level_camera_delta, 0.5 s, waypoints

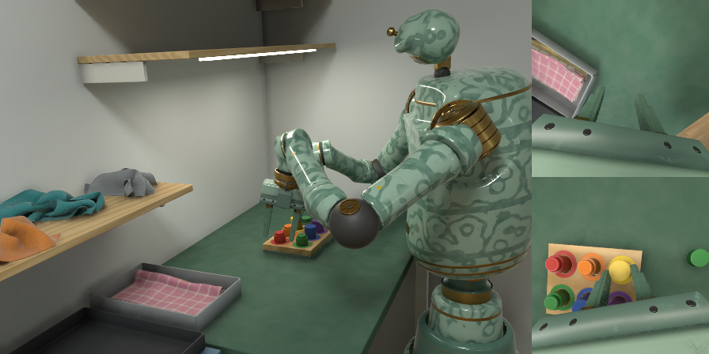R 74 510 1553, -37 93 6, 18 1 98, 34. L 9 428 1180, -21 98 2, 97 21 -12, 51. Base. Camera 579, -1 24 97, 100 5 0

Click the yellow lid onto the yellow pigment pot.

R500501500500500500514 L500500500 B500500500
